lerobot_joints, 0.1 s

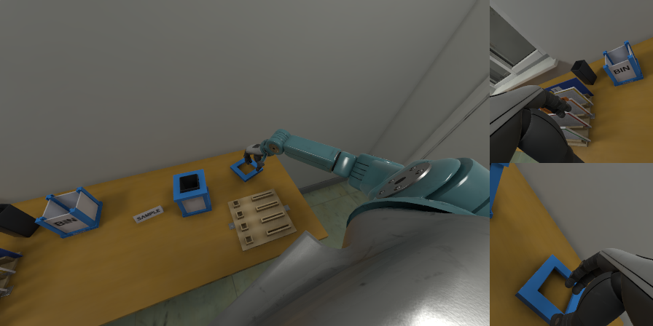R joints 21 52 -26 86 44 -46 16, 510 -414 68, 0 0 -100, 100 2 0, 42, tips 15 18 124, 21 75 125, 4 75 125. L joints 20 42 5 129 31 -105 35, 438 374 273, 0 0 -100, -95 -31 0, 96, tips 15 12 123, 21 -106 124, 4 -106 125. Torso joints 339. Base. Head -39 47. Camera 119 -50 655, 53 -43 -73, -63 -78 0
{"right_j1.pos": 21.2, "right_j2.pos": 51.7, "right_j3.pos": -25.8, "right_j4.pos": 86.2, "right_j5.pos": 44.1, "right_j6.pos": -46.4, "right_j7.pos": 15.5, "right_grip.pos": 44, "right_thumb_x.pos": 15.3, "right_thumb_y.pos": 18.1, "right_thumb_z.pos": 124.0, "right_index_x.pos": 20.9, "right_index_y.pos": 74.8, "right_index_z.pos": 125.1, "right_middle_x.pos": 3.9, "right_middle_y.pos": 75.0, "right_middle_z.pos": 125.2, "left_j1.pos": 19.5, "left_j2.pos": 42.1, "left_j3.pos": 4.7, "left_j4.pos": 129.1, "left_j5.pos": 31.2, "left_j6.pos": -104.6, "left_j7.pos": 34.8, "left_grip.pos": 100, "left_thumb_x.pos": 15.2, "left_thumb_y.pos": 12.0, "left_thumb_z.pos": 123.1, "left_index_x.pos": 21.2, "left_index_y.pos": -105.6, "left_index_z.pos": 124.2, "left_middle_x.pos": 4.1, "left_middle_y.pos": -106.2, "left_middle_z.pos": 125.3, "t1.pos": 339.1, "forward.pos": 0.0, "left.pos": 0.0, "turn_left.pos": 0.0, "pan.pos": -39.0, "tilt.pos": 47.0}

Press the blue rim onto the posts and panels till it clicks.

{"right_j1.pos": 21.2, "right_j2.pos": 51.6, "right_j3.pos": -25.8, "right_j4.pos": 86.2, "right_j5.pos": 43.9, "right_j6.pos": -46.3, "right_j7.pos": 15.6, "right_grip.pos": 44, "right_thumb_x.pos": 15.4, "right_thumb_y.pos": 17.8, "right_thumb_z.pos": 124.0, "right_index_x.pos": 20.9, "right_index_y.pos": 74.8, "right_index_z.pos": 125.0, "right_middle_x.pos": 3.9, "right_middle_y.pos": 75.0, "right_middle_z.pos": 125.2, "left_j1.pos": 19.5, "left_j2.pos": 42.1, "left_j3.pos": 4.7, "left_j4.pos": 129.1, "left_j5.pos": 31.2, "left_j6.pos": -104.6, "left_j7.pos": 34.8, "left_grip.pos": 100, "left_thumb_x.pos": 15.2, "left_thumb_y.pos": 11.9, "left_thumb_z.pos": 123.1, "left_index_x.pos": 21.2, "left_index_y.pos": -105.6, "left_index_z.pos": 124.3, "left_middle_x.pos": 4.1, "left_middle_y.pos": -106.2, "left_middle_z.pos": 125.3, "t1.pos": 339.1, "forward.pos": 0.0, "left.pos": 0.0, "turn_left.pos": 0.0, "pan.pos": -38.9, "tilt.pos": 47.0}
